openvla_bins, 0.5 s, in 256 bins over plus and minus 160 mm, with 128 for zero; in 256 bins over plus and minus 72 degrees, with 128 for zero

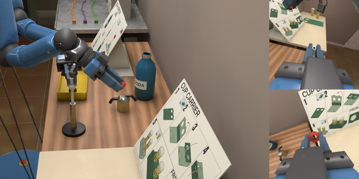R -54 -18 1257, 73 62 27, -9 48 -87, 32. L -235 -38 1418, 22 69 -69, -97 8 -23, 13. Base. Camera 894, 4 -87 -48

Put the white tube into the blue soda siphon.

128 128 128 128 128 128 74 130 100 112 128 128 128 26 128 128 128
